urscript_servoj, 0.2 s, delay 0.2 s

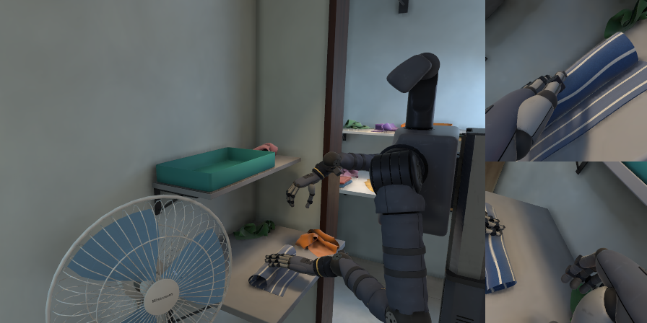R joints 38 63 -47 125 61 -50 11, 472 -175 952, 13 12 -98, 71 68 18, 51, tips 14 14 124, 21 80 125, 4 80 125, -12 81 122, -28 83 109. L joints -14 16 -44 110 -57 -48 69, 407 63 753, 49 -1 -87, -87 3 -49, 29, tips 55 -104 74, 27 -143 97, 4 -153 102, -18 -144 98, -40 -121 86. Torso joints 713. Base. Camera -50 1109 1419, 52 -83 -21, -85 -53 0
servoj([0.6650, 1.1061, -0.8290, 2.1880, 1.0668, -0.8774, 0.1980]) # right
rq_move(118) # right
set_thumb([0.014, 0.014, 0.124]) # right
set_index([0.021, 0.080, 0.125]) # right
set_middle([0.004, 0.080, 0.125]) # right
set_ring([-0.012, 0.081, 0.122]) # right
set_little([-0.028, 0.083, 0.109]) # right
servoj([-0.2469, 0.2864, -0.7593, 1.9246, -0.9924, -0.8429, 1.1999]) # left
rq_move(177) # left
set_thumb([0.055, -0.104, 0.074]) # left
set_index([0.027, -0.143, 0.097]) # left
set_middle([0.004, -0.153, 0.102]) # left
set_ring([-0.018, -0.144, 0.098]) # left
set_little([-0.040, -0.121, 0.086]) # left
set_torso([0.713])
set_base([0.000, 0.000, 0.0000])

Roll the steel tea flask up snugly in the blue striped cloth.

set_thumb([0.015, 0.014, 0.124]) # right
servoj([-0.2081, 0.2775, -0.7506, 1.9915, -0.8614, -0.9126, 1.0737]) # left
rq_move(183) # left
set_index([0.026, -0.138, 0.102]) # left
set_middle([0.004, -0.153, 0.101]) # left
set_ring([-0.018, -0.144, 0.097]) # left
set_little([-0.040, -0.123, 0.085]) # left
